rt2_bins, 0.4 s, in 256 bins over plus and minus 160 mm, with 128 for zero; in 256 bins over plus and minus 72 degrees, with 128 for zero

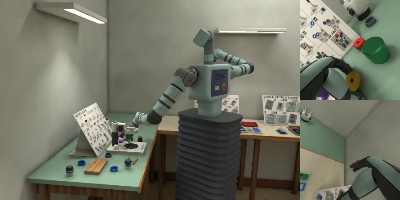R 303 -477 481, 1 0 -100, 100 7 1, 81, tips 13 -10 103, 18 89 104, 3 90 105. L 467 301 12, -1 0 -100, -81 -58 1, 56, tips 13 -5 104, 20 -74 105, 6 -74 105. Base. Camera -843 1513 631, 66 -73 -17, -74 -67 2

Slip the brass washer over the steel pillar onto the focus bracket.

0 128 128 128 128 128 128 0 128 128 128 128 128 128 128 128 128 128 127 133 128 127 129 78 128 128 128 128 128 128 128 128 128 128 128 128
